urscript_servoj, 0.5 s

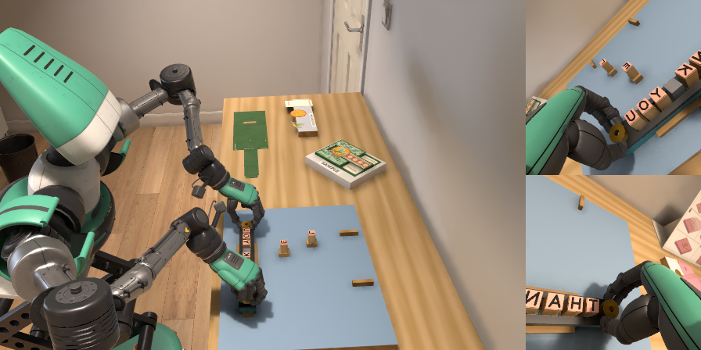R joints 132 57 -119 134 57 -82 104, 479 -187 62, 4 0 -100, 91 -40 4, 19, tips 14 28 124, 24 62 125, 7 64 126, -10 41 57, -22 41 52. L joints 122 46 -109 130 54 -70 85, 482 65 61, 5 0 -100, -99 16 -5, 19, tips 16 -28 124, 24 -63 126, 5 -60 125, -10 -43 56, -22 -42 51. Torso joints 153. Base. Camera 511 -934 899, 2 83 -56, 100 -4 -3
servoj([2.2953, 0.9986, -2.0823, 2.3434, 0.9984, -1.4397, 1.8200]) # right
rq_move(204) # right
set_thumb([0.014, 0.028, 0.124]) # right
set_index([0.024, 0.062, 0.125]) # right
set_middle([0.007, 0.064, 0.126]) # right
set_ring([-0.010, 0.041, 0.057]) # right
set_little([-0.022, 0.041, 0.052]) # right
servoj([2.1249, 0.7953, -1.9002, 2.2736, 0.9484, -1.2208, 1.4828]) # left
rq_move(206) # left
set_thumb([0.016, -0.028, 0.124]) # left
set_index([0.024, -0.063, 0.126]) # left
set_middle([0.005, -0.060, 0.125]) # left
set_ring([-0.010, -0.043, 0.056]) # left
set_little([-0.022, -0.042, 0.051]) # left
set_torso([0.153])
set_base([0.000, 0.000, 0.0000])

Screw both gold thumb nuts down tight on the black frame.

servoj([2.2599, 0.8192, -2.0401, 2.2324, 1.1580, -1.6624, 2.1758]) # right
rq_move(242) # right
set_thumb([0.017, 0.043, 0.120]) # right
set_index([0.023, 0.055, 0.124]) # right
set_middle([0.006, 0.057, 0.123]) # right
set_ring([-0.011, 0.043, 0.055]) # right
set_little([-0.021, 0.042, 0.051]) # right
servoj([2.1408, 0.9212, -1.9323, 2.2581, 1.0500, -0.9159, 1.0180]) # left
rq_move(244) # left
set_thumb([0.016, -0.043, 0.120]) # left
set_index([0.023, -0.054, 0.123]) # left
set_middle([0.005, -0.055, 0.123]) # left
set_ring([-0.010, -0.043, 0.055]) # left
set_little([-0.021, -0.042, 0.051]) # left
set_base([0.000, 0.000, 0.0002])
